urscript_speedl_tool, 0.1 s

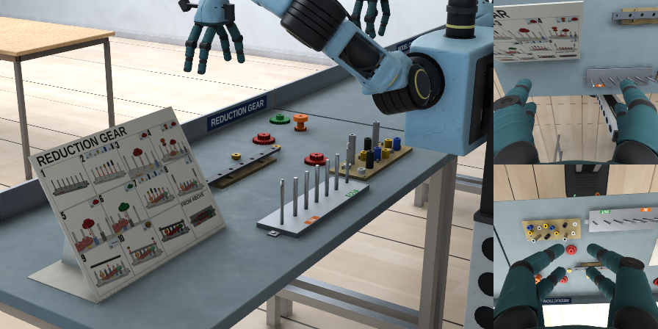R 309 340 1947, 0 100 0, -60 0 -80, 29, tips 19 -22 131, 19 23 131, -19 23 131, -19 -23 131. L -68 345 1614, 0 100 0, 60 0 80, 112, tips 19 66 131, 19 -66 131, -19 -66 131, -19 66 131. Base. Camera 733, 0 34 94, 100 0 0

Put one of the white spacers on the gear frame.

speedl(in_tool([0.000, 0.000, 0.000, 0.00, 0.00, 0.00]), a=5) # right
rq_move(190) # right
set_thumb([0.000, 0.000, 0.000]) # right
set_index([0.000, 0.000, 0.000]) # right
set_middle([0.000, 0.000, 0.000]) # right
set_ring([0.000, 0.000, 0.000]) # right
speedl(in_tool([0.000, 0.000, 0.000, 0.00, 0.00, 0.00]), a=5) # left
rq_move(0) # left
set_thumb([0.000, 0.000, 0.000]) # left
set_index([0.000, 0.000, 0.000]) # left
set_middle([0.000, 0.000, 0.000]) # left
set_ring([0.000, 0.000, 0.000]) # left
set_base([-0.039, 0.280, -0.40])
